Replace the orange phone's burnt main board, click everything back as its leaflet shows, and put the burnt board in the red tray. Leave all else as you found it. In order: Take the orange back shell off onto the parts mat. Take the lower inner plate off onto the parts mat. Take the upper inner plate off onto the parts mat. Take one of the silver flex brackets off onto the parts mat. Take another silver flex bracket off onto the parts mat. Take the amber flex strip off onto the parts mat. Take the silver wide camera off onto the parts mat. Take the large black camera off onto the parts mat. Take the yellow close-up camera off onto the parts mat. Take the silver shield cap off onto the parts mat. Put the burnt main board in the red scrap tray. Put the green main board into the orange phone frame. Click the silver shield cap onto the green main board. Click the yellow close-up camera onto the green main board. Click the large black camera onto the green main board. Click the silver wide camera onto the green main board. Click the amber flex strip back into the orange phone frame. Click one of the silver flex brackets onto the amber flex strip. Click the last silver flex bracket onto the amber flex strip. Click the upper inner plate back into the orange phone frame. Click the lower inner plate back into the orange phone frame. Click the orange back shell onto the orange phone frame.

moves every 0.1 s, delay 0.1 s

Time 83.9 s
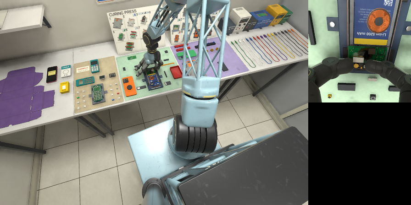C563 R499697425500600500404500473018t500478658i530622660m500519660r470618663e539533372

Rr500505496
R500500499r500504496
hold
hold
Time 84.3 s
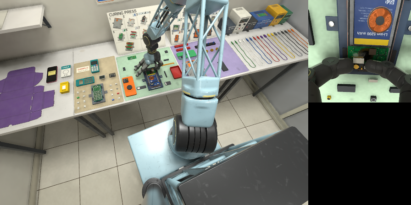C563 R499698426500600500404500473018t500478658i530624657m500519660r470623658e539534373

Rt500502500m500497500
Rt500505500m500495500
Rm500495500
Rt500501500m500495500
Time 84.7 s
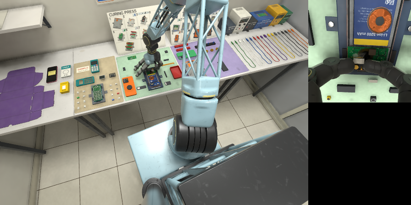C563 R499698425500600500404500473013t500480658i530625657m500516660r470625657e539534373

Rm500499499
Rt500501499i500496503m500497498r500496504
Ri500493506r500494506
Rt500503499i500493506m500496499r500493506
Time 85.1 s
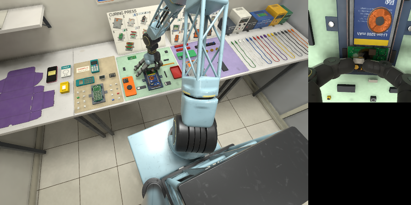C563 R499698425500600500404500473012t500480658i530622659m500515660r470624658e539534373

Ri500494505
Ri500493505
Rm500497498r500501499
hold
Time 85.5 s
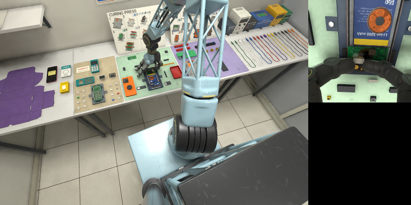C563 R499698425500600500404500473012t500480658i530614665m500515661r470614666e539534373

R496494502i500498502
R490486506
R476485514500500501500
R462491521i500500499
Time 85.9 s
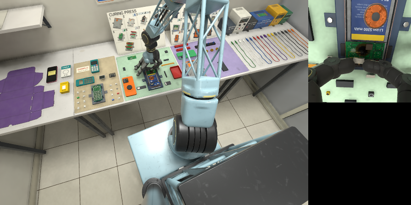C563 R496695427500600500404500473012t500480658i530612667m500515660r470613667e538533372

R452497527499500502500
R448499528i500500499
R450500528500500502500
R449501528
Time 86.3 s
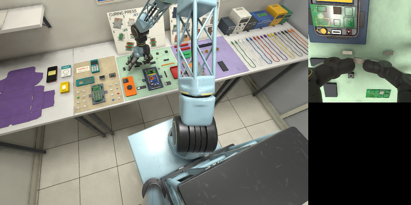C563 R477693437498600499404497473012t500480658i530611667m500515660r470613667e532539377

R455509525500500502500
R463519521
R478526513500500502500
R490524505
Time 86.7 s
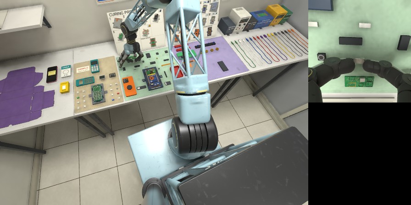C563 R460698447496600498404495473012t500480658i530611667m500515660r470613667e522550384

R499515500
R501506500
hold
hold
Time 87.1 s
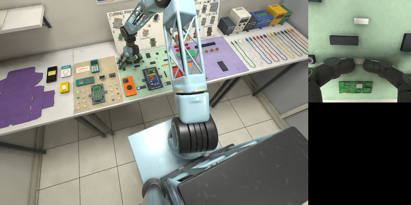C563 R459703448495600498404495473012t500480658i530611667m500516660r470613667e520555388

R500502499t500501499i500500501m500497499r500503498
Rt500501500i500500501m500499500r500501500
R500501500t500499500i500499500m500501500
R500498500i500502499
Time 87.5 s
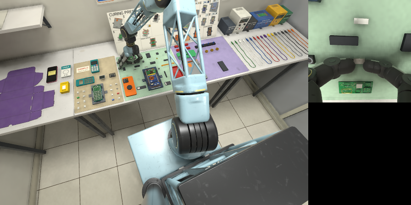C563 R459703448495600498404495473012t500480658i530612667m500516660r470613667e520555387

R501490499t500498500i500502499m500502500
R504482496t500498500i500501499m500503500r500501499
R515480488501500499500t500497500i500505496m500504500r500506495
R527485478t500498500i500508493r500509493
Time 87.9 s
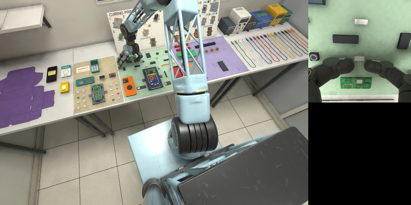C563 R460699447495600499404495473016t500478658i530613666m500518661r470614666e521552386

R537491471500500498500t500499500i500509493r500509493
R542496468500500498500i500507495r500506495
R542499466500500498500
R543500466i500501499
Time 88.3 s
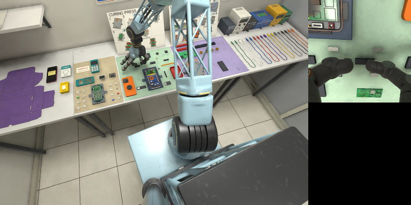C563 R475696435497600500404497472020t500477658i530624658m500521661r470623658e527541379

R541499467500500498500i500501499r500503497
R538500470i500503497
R529500476500500498500
R522500483
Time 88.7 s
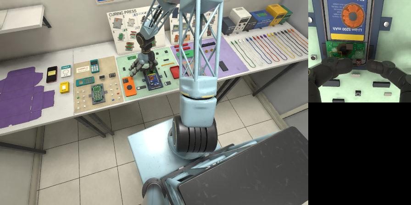C563 R491696422499600501404499472020t500477658i530622659m500521661r470622659e533532371

R511500491
R504500496499500499500
hold
hold
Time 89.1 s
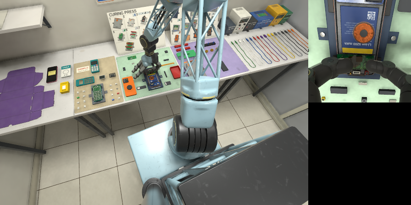C563 R495696419500600500404500472020t500477658i530622659m500521661r470622659e535530369

hold
R500503500t500504500i500502498m500496499r500503497
R500506500t500502499m500496498r500502498
R500508500t500505498i500499500m500491496r500499500
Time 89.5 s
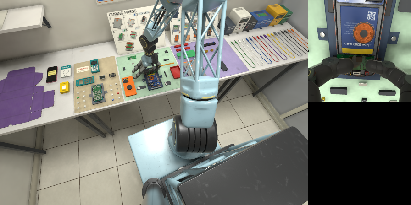C563 R495697419500600500404500472016t500479658i530622660m500518660r470622660e534531370

R500506500t500502500i500503497m500499500r500503497
R500504500t500502499i500503497m500497499r500503497
Rt500505498i500501499m500492497r500501499
Rt500500501i500503497m500502502r500503497
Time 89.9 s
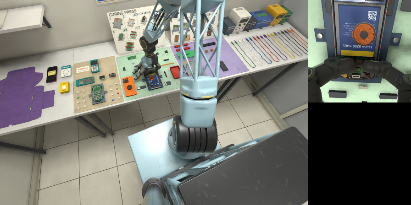C563 R495699419500600500404500472010t500481657i530619662m500514658r470619662e534532371

Ri500503497r500506494
Ri500507494
Rt500503501m500499502
Rt500505500m500495500
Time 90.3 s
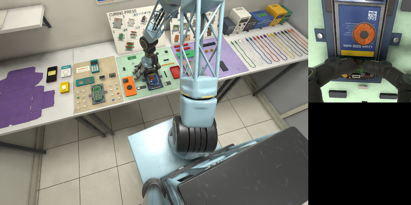C563 R495699419500600500404500472011t500481658i530620662m500516660r470619662e534532371

Rt500506500
Rt500505500i500502498m500495500
Rt500501499i500500499m500497498r500505496
Ri500497502r500502498
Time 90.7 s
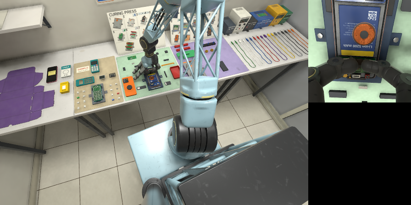C563 R495698419500600500404500472004t500485659i530623658m500513661r470619662e534532371

R500500500i500497503r500499500
R500499500i500499501r500498502
R500497500i500500499
R500496500
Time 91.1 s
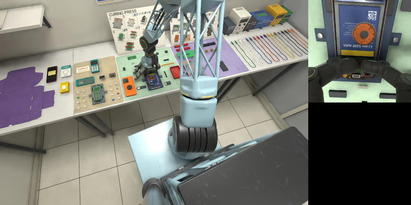C563 R495698419500600500404500472004t500484658i530618663m500512660r470615665e534531371

R500495500i500498501r500501499
R500495500i500494504
R500496500
hold
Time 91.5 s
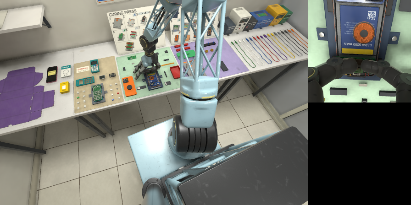C563 R495696419500600500404500472004t500484658i530612666m500512660r470613666e535530369

hold
hold
R507493500500497500500
R517488501500493500500
R532489502500481500500
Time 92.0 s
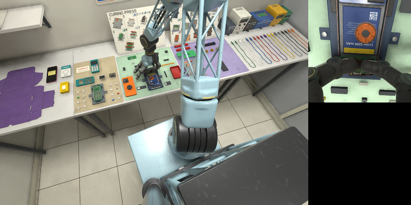C563 R497695419500600500405500470004t500484658i530611667m500512660r470613667e536530369

R543495503500469500500
R549499504499460501500
R549500503499458501500e558507497
R547501503500457500500e556509496
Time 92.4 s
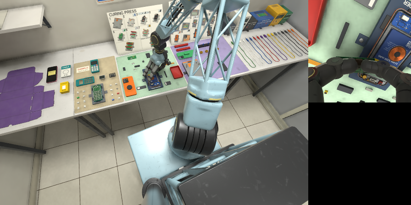C563 R516693420500600500432500426004t500484658i530611667m500512660r470613667e557530366

R545500503500457500500e552509493
R545500503500457500500
R545500503500458500500
R542501503500459500500
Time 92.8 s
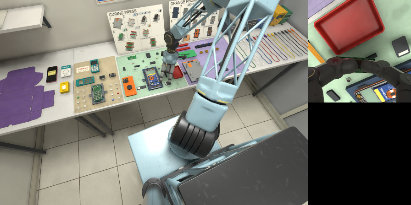C563 R532692421500600500479500402004t500484658i530611667m500512660r470613667e573532364

R533504502500464500500
R523507502500472500500
R511506500500484500500
hold
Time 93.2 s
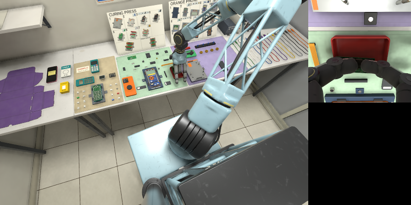C563 R545694422500600500527500404004t500484658i530611667m500512660r470613667e590538360

hold
hold
hold
R500508500
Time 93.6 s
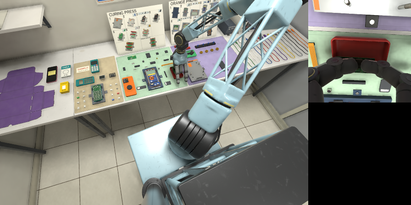C563 R545694422500600500527500404005t500484658i530611667m500512660r470613667e590538360

R499516499
R499519499
R500514500
R500507500
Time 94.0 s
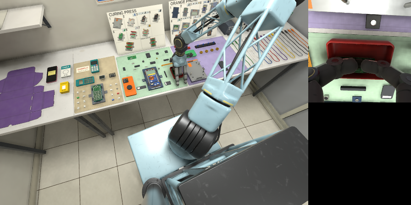C563 R544700422500600500527500404005t500484658i530611667m500512660r470613667e589541363

hold
hold
hold
R500501500m500499500r500502499
Rt500501500m500499500r500501500
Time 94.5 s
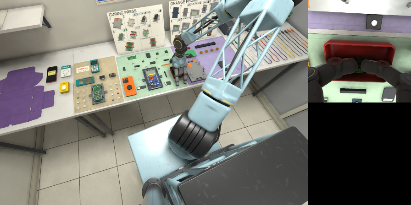C563 R544701422500600500527500404005t500484658i530611667m500512660r470613667e589542365

R500499500t500499500m500501500
R500496500
R498488501500501500500t500498500m500502500
R493481503500504500500t500496500i500507496m500505500r500506495
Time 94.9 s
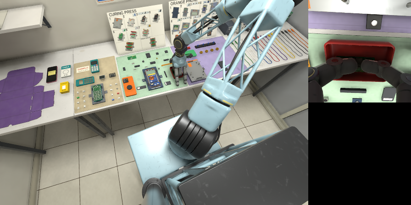C563 R544701422500600500527500404006t500484658i530611667m500513660r470613667e589541365

R478481509500511500500t500497500i500510493m500504500
R461486516500518500500i500510492r500509492
R449494522500523499500r500509492
R445498524500525499500r500509492e458506525
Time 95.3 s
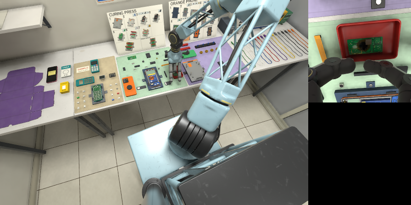C563 R534694426500600500509500400013t500481658i530619662m500517660r470615665e583538365

R445500524500526499500i500505496
R445500523500528500500r500507494
R445499523500529500500i500505496r500507494
R444499523500529499500i500504496r500503497
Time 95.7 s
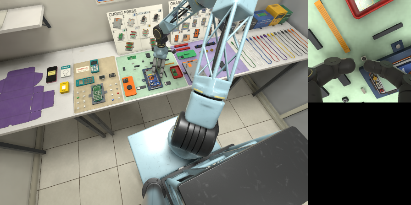C563 R512694436501600499471499404013t500480658i530622660m500517660r470620662e566541375

R445500524500529499500r500505496
R444501524501529499500
R446500524501529500500
R445500523500528500500
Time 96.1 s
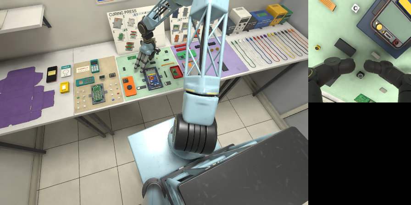C563 R489694446502600498435500424013t500480658i530625657m500517660r470622659e546545382

R446500523500527500500
R445500523501526500500
R447501523501524500500
R450504521500521500500
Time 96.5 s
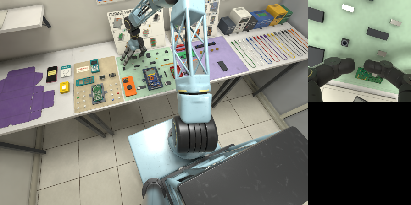C563 R467694455501600497411499455013t500480658i530625657m500517660r470623658e528552387

R465511516500514500500
R479516509501507500500
R493512503
hold
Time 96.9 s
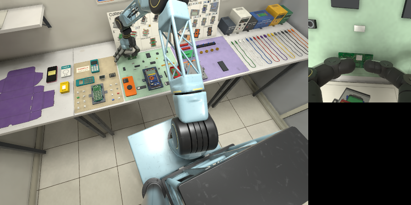C563 R454699461501600497404500471013t500480658i530625657m500517660r470623658e515562391

R501500500
R501500500500500500500
hold
R500500500
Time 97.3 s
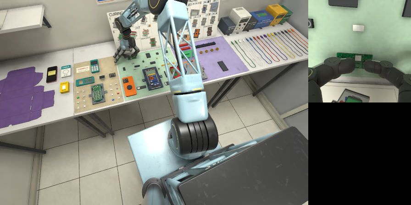C563 R454699461501600497404500471013t500480658i530625657m500517660r470623658e515562391

R501501500501501501500
R502505500502502501500
R502509500503502501500
R501509499
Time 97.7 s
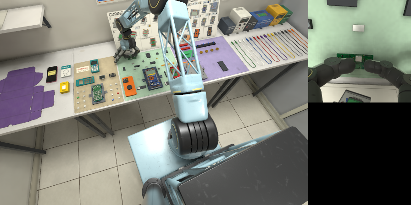C563 R454700461500600499404499473013t500480658i530625657m500517660r470623658e515562391

R501506500
R501503500
hold
R500500500
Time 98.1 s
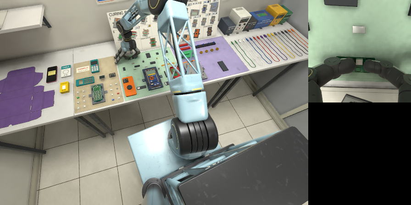C563 R455703461499600500404499473013t500480658i530625657m500517660r470623658e515563391

hold
Rt500502500m500498500
Rt500505500m500495500
hold
Rt500505500m500495500
Rt500504500m500495500
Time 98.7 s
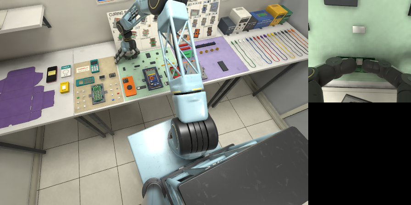C563 R455703461499600500404499473006t500484658i530625657m500513660r470623658e515563391

Rt500500499i500499501m500498499r500501499
Rt500500498i500495505m500497498r500498501
Ri500493506r500496503
Rt500503498i500493506m500496498r500497503
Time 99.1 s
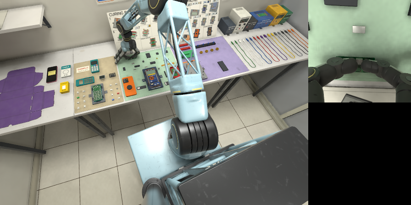C563 R455703461499600500404499473004t500484658i530624658m500512660r470622660e515563391

Rt500503499
Ri500495504r500501499
hold
R500495500r500498501
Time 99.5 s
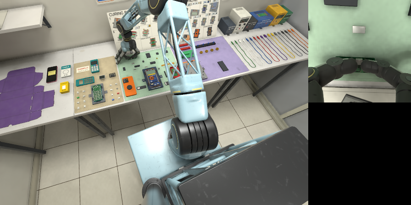C563 R455703461499600500404499473004t500484658i530617664m500512660r470618663e515563391

R500486500r500497502
R507478493r500496503
R519476480r500495503e519471487
R530482468
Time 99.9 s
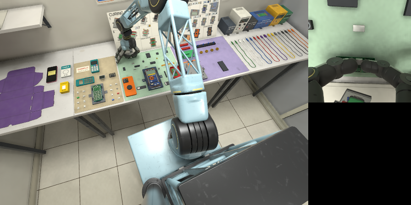C563 R455698460499600500404499473004t500484658i530614666m500512660r470614665e516559389

R536491461
R538498458
R540500458
R540499458
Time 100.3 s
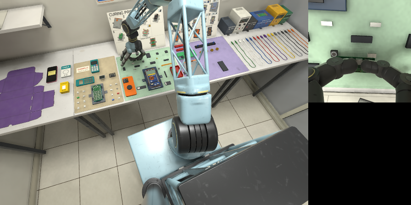C563 R469694446499600501404499473004t500484658i530614666m500512660r470610668e525545382

R540499458
R539500459499499499500
R537501461
R531504468
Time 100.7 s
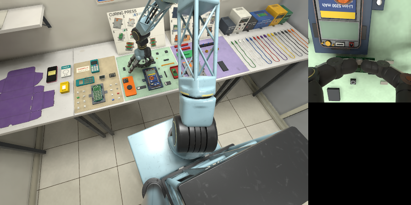C563 R485693429499600501404500473004t500484658i530614666m500512660r470610668e533534373

R521508478
R511509488
hold
hold
